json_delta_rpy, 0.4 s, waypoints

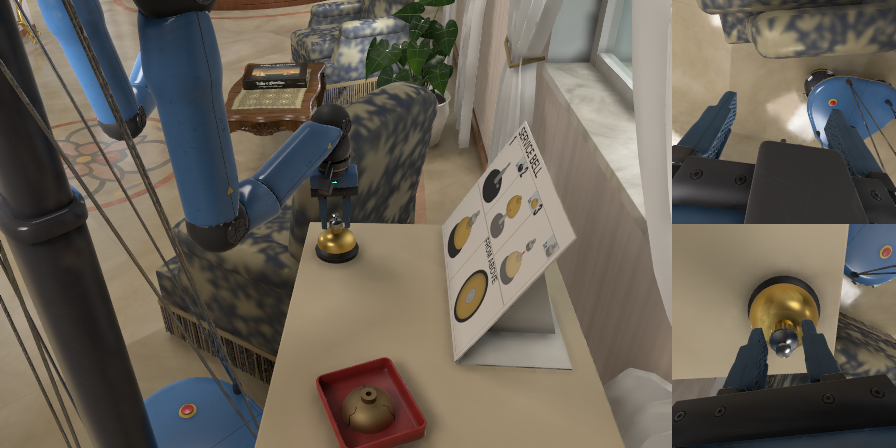R 389 -152 78, 0 0 -100, -75 66 0, 37. L 384 485 134, 0 0 -100, 0 -100 0, 94. Base. Camera -293 -934 738, 55 63 -54, 74 -67 -4

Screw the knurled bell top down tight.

{"right": {"position": {"x": 0.3, "y": 0.0, "z": 0.5}, "rotation": {"roll": 0.1, "pitch": 0.0, "yaw": 47.7}}}
